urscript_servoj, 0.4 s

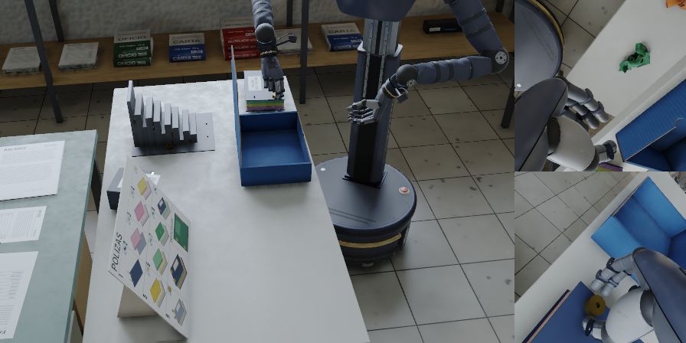R joints -40 52 0 126 48 -40 -16, 291 -277 867, 0 -1 -100, 77 64 -1, 34, tips 15 22 124, 24 71 125, 6 71 125, -10 40 62, -21 39 56. L joints 8 42 -47 118 49 -52 157, 389 42 916, 33 -92 -21, 7 -20 98, 24, tips 15 -28 124, 21 -66 125, 4 -66 125, -12 -67 122, -28 -69 109. Torso joints 822. Base. Camera 2092 494 2046, -71 -34 -62, -42 91 -2
servoj([-0.6977, 0.9132, -0.0067, 2.2012, 0.8342, -0.7007, -0.2788]) # right
rq_move(166) # right
set_thumb([0.015, 0.022, 0.124]) # right
set_index([0.024, 0.071, 0.125]) # right
set_middle([0.006, 0.071, 0.125]) # right
set_ring([-0.010, 0.040, 0.062]) # right
set_little([-0.021, 0.039, 0.056]) # right
servoj([0.1443, 0.7320, -0.8141, 2.0656, 0.8475, -0.9101, 2.7428]) # left
rq_move(192) # left
set_thumb([0.015, -0.028, 0.124]) # left
set_index([0.021, -0.066, 0.125]) # left
set_middle([0.004, -0.066, 0.125]) # left
set_ring([-0.012, -0.067, 0.122]) # left
set_little([-0.028, -0.069, 0.109]) # left
set_torso([0.822])
set_base([0.000, 0.000, 0.0000])

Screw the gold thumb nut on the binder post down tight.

servoj([-0.3092, 1.1482, -0.3209, 2.0113, 1.5265, -0.8919, -1.2254]) # right
set_thumb([0.014, 0.022, 0.124]) # right
set_ring([-0.010, 0.040, 0.065]) # right
set_little([-0.021, 0.038, 0.058]) # right
servoj([0.1421, 0.7348, -0.8132, 2.0672, 0.8487, -0.9074, 2.7414]) # left
rq_move(191) # left
set_thumb([0.015, -0.027, 0.124]) # left
set_base([0.000, 0.000, -0.0003])
